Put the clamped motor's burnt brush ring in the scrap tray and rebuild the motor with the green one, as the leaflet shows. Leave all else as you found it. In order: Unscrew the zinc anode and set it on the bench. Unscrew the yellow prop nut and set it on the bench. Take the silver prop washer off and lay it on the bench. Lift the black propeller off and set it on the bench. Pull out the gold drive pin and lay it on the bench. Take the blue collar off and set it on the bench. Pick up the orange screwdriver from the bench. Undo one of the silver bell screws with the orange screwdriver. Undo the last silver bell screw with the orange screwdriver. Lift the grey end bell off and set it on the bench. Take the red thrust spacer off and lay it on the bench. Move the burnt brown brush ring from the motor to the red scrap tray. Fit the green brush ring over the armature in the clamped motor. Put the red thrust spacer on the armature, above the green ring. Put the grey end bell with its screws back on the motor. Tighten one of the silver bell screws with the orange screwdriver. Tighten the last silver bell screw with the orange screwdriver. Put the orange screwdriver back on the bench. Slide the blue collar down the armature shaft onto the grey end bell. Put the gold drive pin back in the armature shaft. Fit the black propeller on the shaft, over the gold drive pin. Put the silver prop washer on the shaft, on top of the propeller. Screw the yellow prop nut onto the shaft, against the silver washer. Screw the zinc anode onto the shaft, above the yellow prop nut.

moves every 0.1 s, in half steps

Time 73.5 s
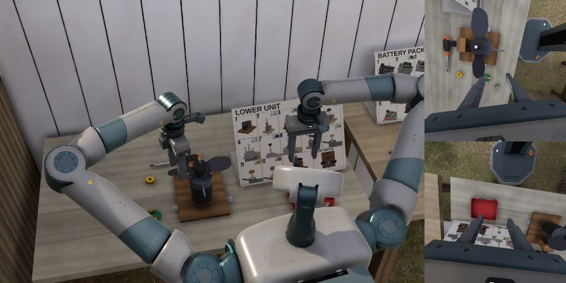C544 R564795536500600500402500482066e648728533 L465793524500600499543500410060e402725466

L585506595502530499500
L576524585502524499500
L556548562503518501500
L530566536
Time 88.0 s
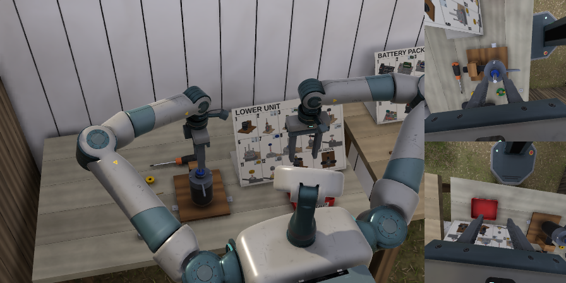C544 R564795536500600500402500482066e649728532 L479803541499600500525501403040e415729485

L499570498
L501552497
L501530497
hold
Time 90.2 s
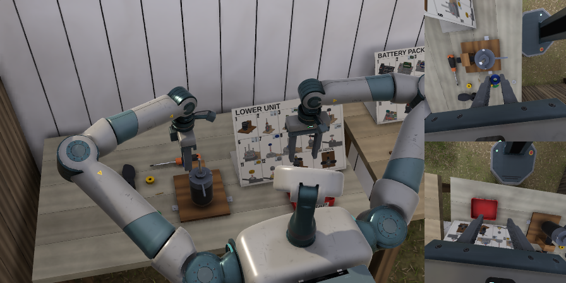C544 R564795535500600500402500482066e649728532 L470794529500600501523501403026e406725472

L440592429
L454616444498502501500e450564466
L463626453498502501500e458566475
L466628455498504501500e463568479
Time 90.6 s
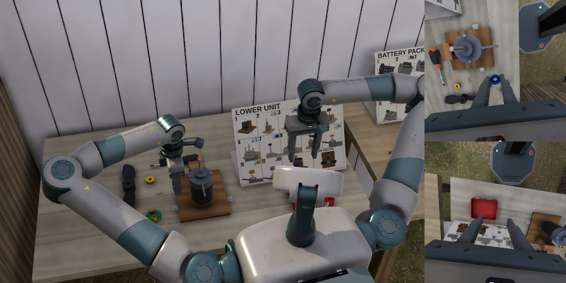C544 R564795536500600500402500482066e649728532 L460814518500600500522500402026e396735464

L466630455e465572479
L468628457
L468628457502502499500
L471626462
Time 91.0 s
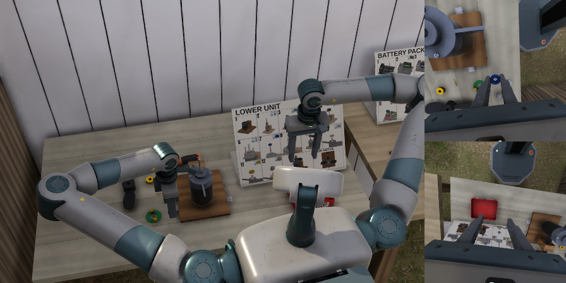C544 R564795535500600500402500482066e649728532 L454836511500600499520499402026e391747460

L475620468e482568487
L484608479501502502500e492556503
L492592488e496546509
L498570494e501538513
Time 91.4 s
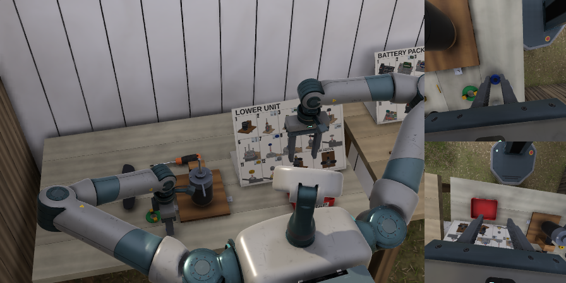C544 R563795535500600500402500482066e649728532 L451854508500600500519500402026e388757459

L501550497e503530512
L502528499e504518510
Le500506504
hold
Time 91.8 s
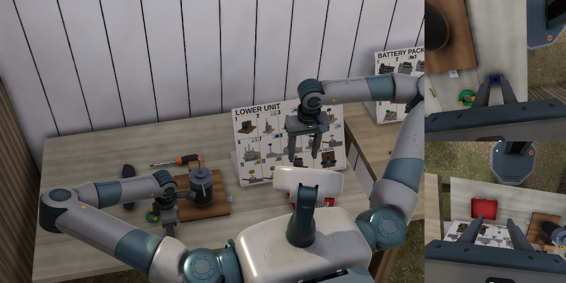C544 R564795535500600500402500482066e648728533 L452859508500600500519500402026e388761460

hold
hold
hold
L501500497500500500514
hold
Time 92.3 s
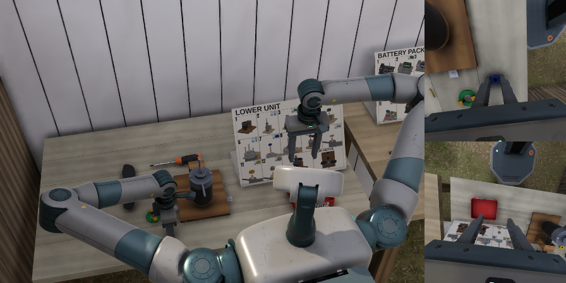C544 R564795535500600500402500482066e648728533 L452859508500600500519500402038e388761460

hold
hold
L501488497
L501468497
L501436502
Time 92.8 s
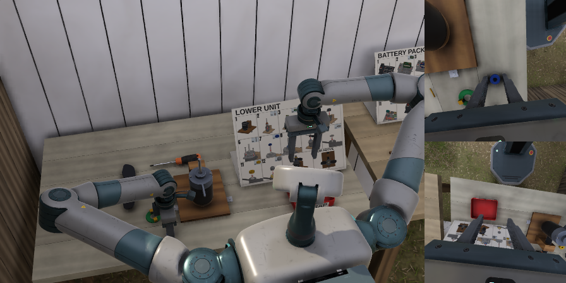C544 R564795536500600500402500482066e648728533 L451858508500600500519500402040e388760460

L503404505
L503380508500500500504e503438486
L504366510e505430485
L503362512500502500503e507428486
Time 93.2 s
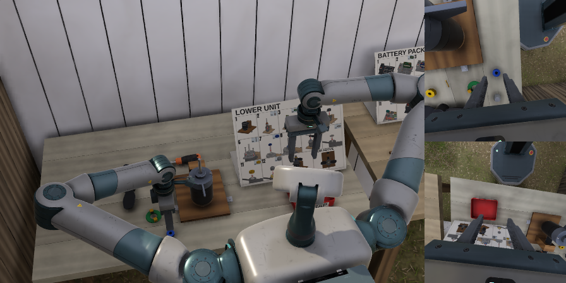C544 R564795535500600500402500482066e649728533 L452840509500600500519501402044e388751457

L504360514e512430490
L504362514
L502362515
L503364519498502501505
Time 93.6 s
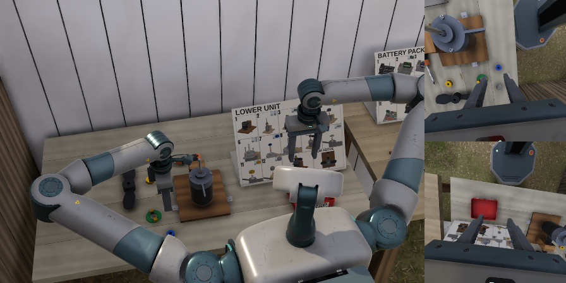C544 R564795536500600500402500482066e648728533 L452817512500600501518501402047e390740454

L505366530e526438512
L509382551e536440530
L513406580e546450554
L515438605e555466574
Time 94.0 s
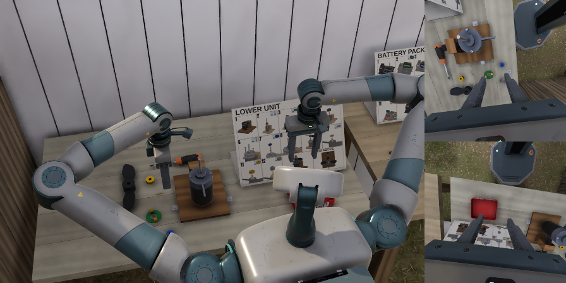C544 R564795535500600500402500482066e648728533 L453797519500600500518500402052e395730457

L515466623500502500500e560482590
L516486632e564494597
L515496635e568502599
L516500637e574510600
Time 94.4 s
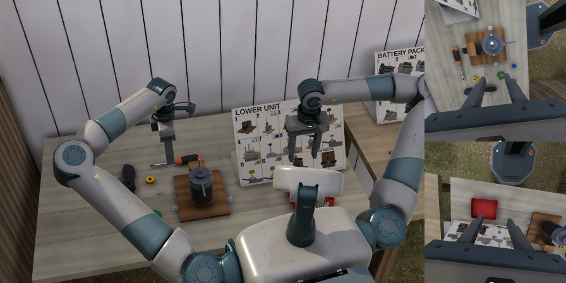C544 R564795536500600500402500482066e648728533 L455792541500600499517499401052e405728472

L516502637e580512599
L517512634e583520596
L514530629503502501500e584530594
L512558616
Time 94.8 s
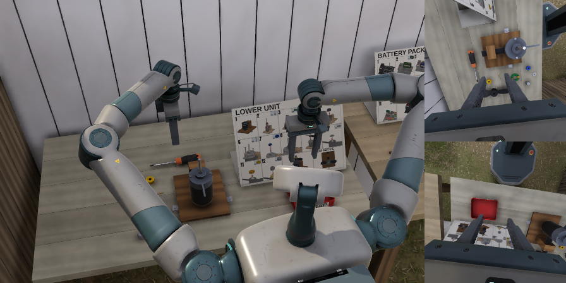C544 R564795536500600500402500482066e648728532 L458794563500600499516499401052e419730488

L509586599
L507608578
L505620563504502502500
L504628554
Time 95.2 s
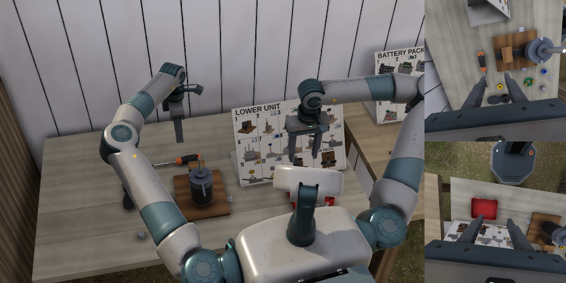C544 R564795536500600500402500482066e649728532 L460807577500600499516498401052e428740500

L504630550
L504632550
L504630550
L503620546
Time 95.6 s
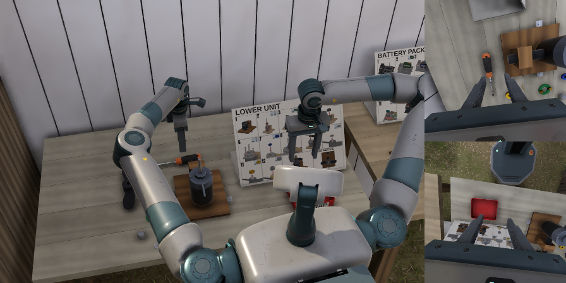C544 R564795536500600500402500482066e649728532 L461831588500600499515499401052e434754507

L503602538503502501500
L502574525
L500542512
hold
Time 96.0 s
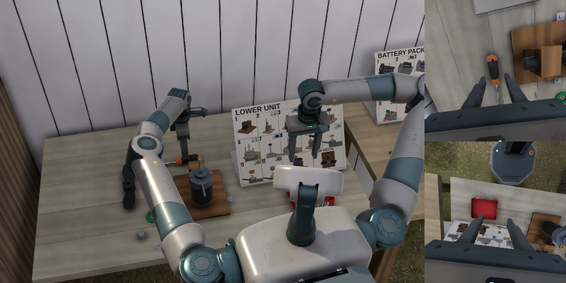C544 R564795536500600500402500482066e649728532 L461844593500600499514499401052e440764511

hold
L499500498
hold
hold
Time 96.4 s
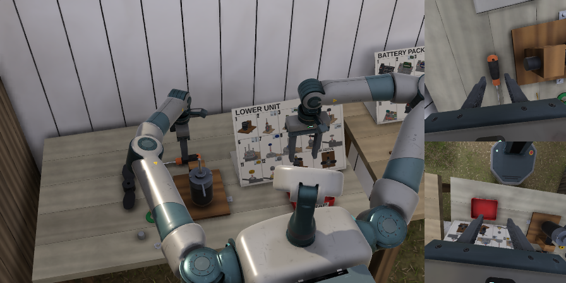C544 R564795535500600500402500482066e649728532 L461846593500600500514500401052e440764511

L498516497
L496532498
L496546498
L496550498
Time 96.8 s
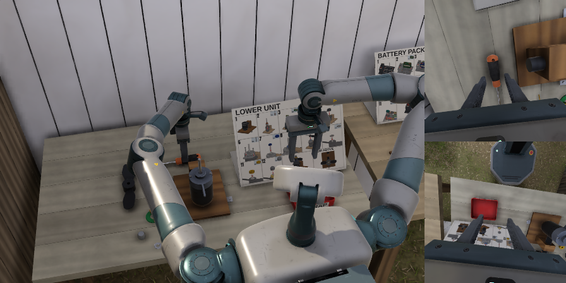C544 R564795536500600500402500482066e649728532 L461850593500600500514500401052e441767511

L499548498
L498544497
L499528498
L498514497
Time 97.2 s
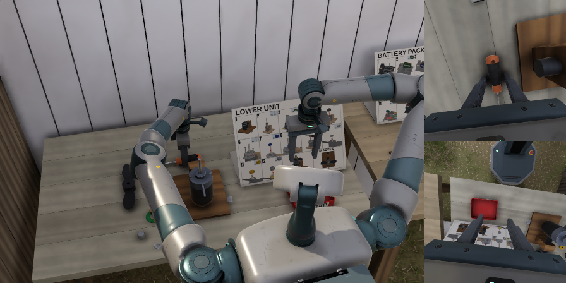C544 R564795536500600500402500482066e649728532 L461857594500600500514500401052e442771512

hold
L500498496500498500460
L500498496500498500460
L501498497500500500466
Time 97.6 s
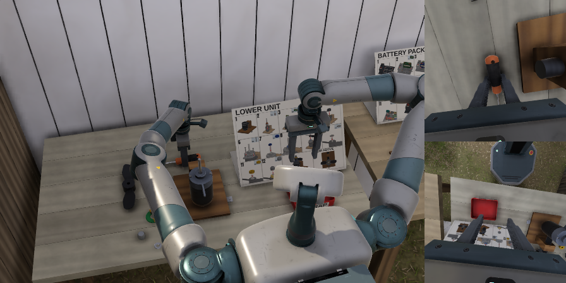C544 R564795536500600500402500482066e649728532 L461858594500600500515500401032e442772512

hold
hold
hold
L498474497
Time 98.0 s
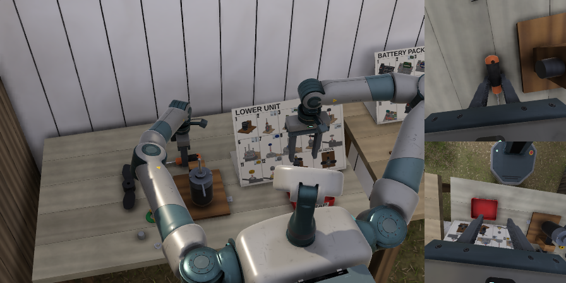C544 R564795536500600500402500482066e649728532 L461858594500600500514500401032e442772512

L498450494
L494414487502498496500e477448491
R495496496 L492392472502498492500e457432478
R470490493498498508500 L483382451504498483500
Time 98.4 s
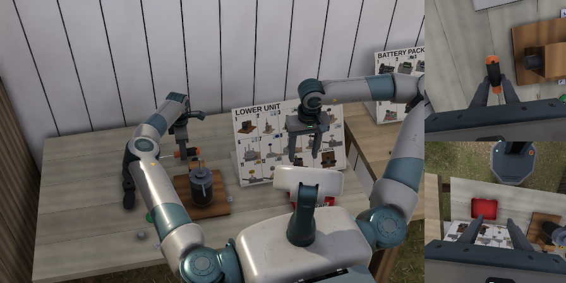C544 R564795536500600500402500482066e649728532 L460845592502600501515501401032e438764510

R439484489497498514497 L475386431504496476500
R403476486495498522500e459496521 L469392418505496471500
R380472484494498528500e447494525 L469396411506494468500
R367468485493496533500e442496525 L473398406506496468500
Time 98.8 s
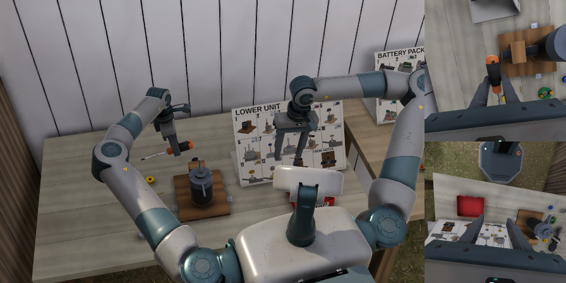C544 R548791534488599497403487481063e643727535 L455827579517598505518502402032e419754497

R364466485492496536496 L479402400506496468500
R364464485492496536500 L487406394505496466500
R363464483492496536500 L494412387505496466500
R363464483494496535500e435512528 L503418382505496466500
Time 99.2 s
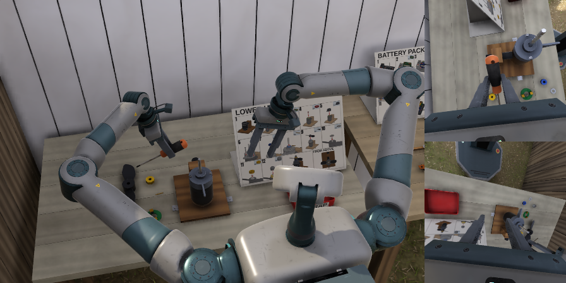C544 R528786532471595493407470480059e632728540 L453814564532594509521503402032e401750478

R363464483494496535496e433514526 L509424378505496466500
R364462485494496535500e434514523 L517430375505496466500
R366462484492498536500e432522524 L521434373505496466500
R367462485492498536500e431524523 L523436373505496466500
